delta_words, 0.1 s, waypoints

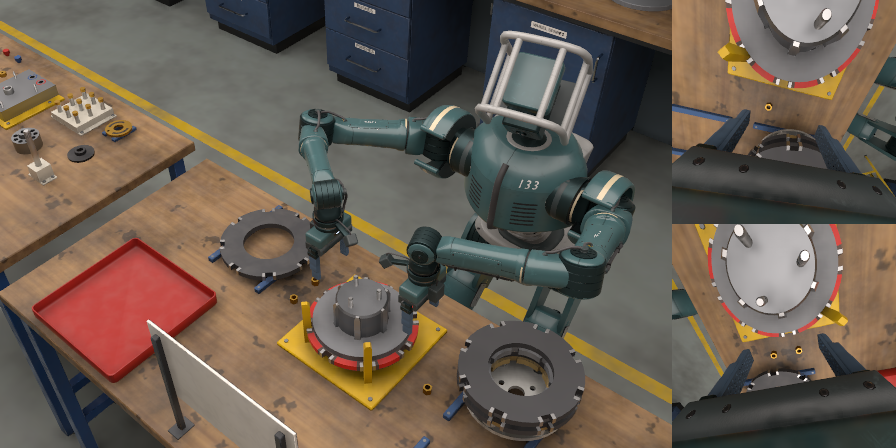R -53 1287 1268, 0 100 0, -65 0 -76, 90. L 146 1288 1102, 1 100 -1, 64 0 77, 90. Base. Camera 1490, -2 68 74, 100 3 0

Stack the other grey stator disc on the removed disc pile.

R left 25 down 79 away 16 ccw 4 L left 29 down 79 away 14 ccw 2 B500500500
